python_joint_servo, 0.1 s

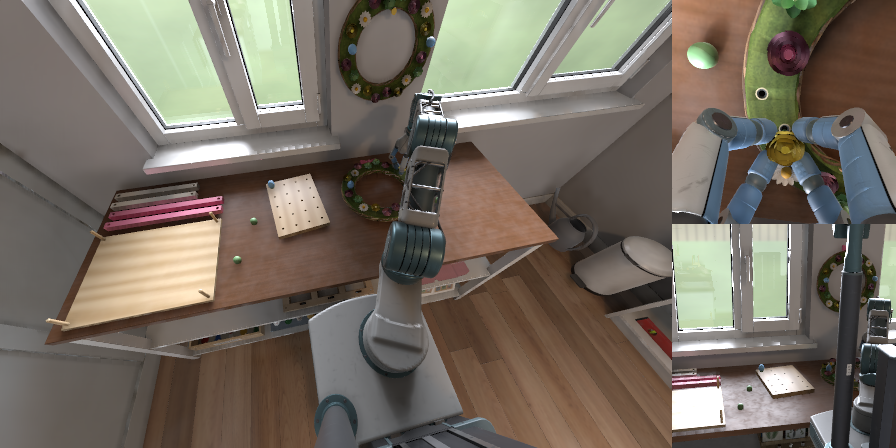R joints 25 0 53 57 -1 70 -79, 676 -287 842, 0 0 -100, 57 82 0, 26, tips 0 -22 157, 24 0 157, 0 23 157, -21 0 158. Torso joints 529. Base. Camera 10 148 1490, 56 -12 -82, -21 -98 0
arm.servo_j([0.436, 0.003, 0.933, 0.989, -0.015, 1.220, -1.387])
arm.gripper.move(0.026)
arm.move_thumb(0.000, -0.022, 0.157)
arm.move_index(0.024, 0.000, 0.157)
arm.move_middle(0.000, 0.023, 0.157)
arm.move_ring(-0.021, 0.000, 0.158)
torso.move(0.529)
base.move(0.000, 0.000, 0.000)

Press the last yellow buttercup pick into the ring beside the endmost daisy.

arm.servo_j([0.436, 0.003, 0.953, 1.004, -0.013, 1.184, -1.388])
arm.gripper.move(0.011)
arm.move_thumb(0.000, -0.001, 0.146)
arm.move_index(-0.012, 0.000, 0.135)
arm.move_middle(0.000, -0.010, 0.136)
arm.move_ring(0.014, 0.000, 0.135)
